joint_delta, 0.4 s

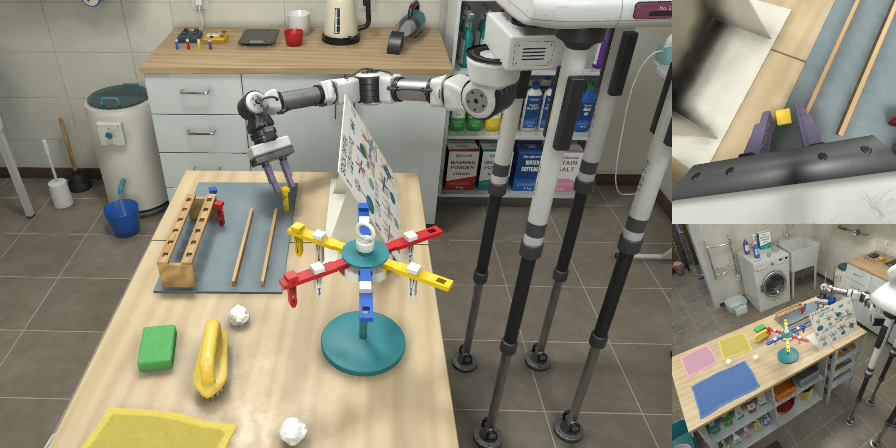R joints 47 79 -83 79 -65 94 -87, 761 38 945, -32 52 -79, 85 52 -1, 33. Torso joints 686. Base. Camera 693 1379 1741, -4 -82 -57, -100 6 -1

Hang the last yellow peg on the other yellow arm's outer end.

R502499500503500497504467 B500500500
